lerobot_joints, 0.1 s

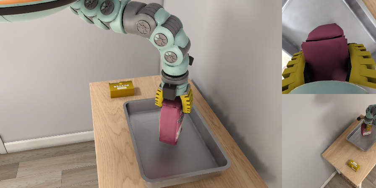R joints 87 13 28 9 49 -30 -93, 13 -338 1050, 11 -9 -99, -57 -82 1, 52. Torso joints 885. Camera -527 -122 1486, 80 -18 -57, -21 -98 1
{"j1.pos": 87.3, "j2.pos": 12.6, "j3.pos": 27.9, "j4.pos": 9.4, "j5.pos": 49.2, "j6.pos": -30.3, "j7.pos": -93.2, "grip.pos": 59, "t1.pos": 884.6}

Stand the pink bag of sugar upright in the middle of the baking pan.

{"j1.pos": 87.8, "j2.pos": 13.9, "j3.pos": 26.3, "j4.pos": 7.6, "j5.pos": 44.6, "j6.pos": -29.2, "j7.pos": -96.5, "grip.pos": 45, "t1.pos": 884.9}
